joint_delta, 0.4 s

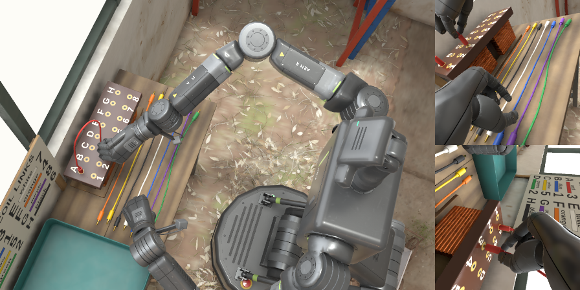R joints 102 14 -115 77 47 -18 0, 659 53 170, 78 -3 -63, 4 100 0, 0, tips 15 37 125, 16 55 126, 6 44 74, -10 40 66, -21 39 60. L joints 32 35 -24 101 66 -70 -13, 492 152 63, -4 -25 -97, -71 69 -14, 9, tips 15 -31 125, 15 -64 126, 6 -44 74, -10 -40 66, -21 -39 59. Torso joints 257. Base. Camera 341 439 1509, 1 -35 -94, -94 -32 10

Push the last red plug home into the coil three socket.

R498501500499498501500501t502524491i504476490m500500495r500500495l501500497 L500500500500500500500501t500500500i500500500m500501499r500500499l501499499 B500500500
